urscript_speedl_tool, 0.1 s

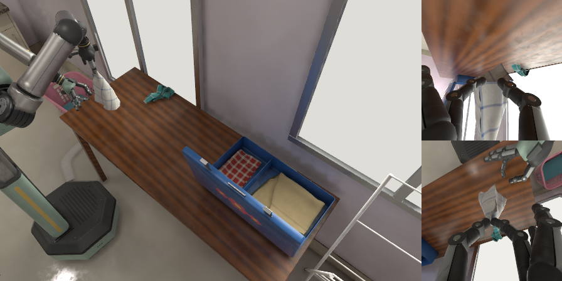R -607 1083 1267, 0 100 -1, -50 1 87, 0, tips 0 -11 145, 23 78 145, 0 5 147, -23 78 145. L -710 1300 1292, 76 64 -13, 17 0 99, 19, tips 0 19 145, 23 -103 129, 0 -17 146, -23 -103 129. Base. Camera 1452, 0 80 60, 100 0 0

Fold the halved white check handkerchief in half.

speedl(in_tool([0.000, 0.000, 0.000, 0.00, 0.00, 0.00]), a=5) # right
rq_move(255) # right
set_thumb([0.000, 0.000, 0.000]) # right
set_index([0.000, 0.000, 0.000]) # right
set_middle([0.000, 0.000, 0.000]) # right
set_ring([0.000, 0.000, 0.000]) # right
speedl(in_tool([0.000, 0.000, 0.000, 0.00, 0.00, 0.00]), a=5) # left
rq_move(215) # left
set_thumb([0.000, 0.000, 0.000]) # left
set_index([0.000, 0.000, 0.000]) # left
set_middle([0.000, 0.000, 0.000]) # left
set_ring([0.000, 0.000, 0.000]) # left
set_base([0.000, 0.000, 0.00])
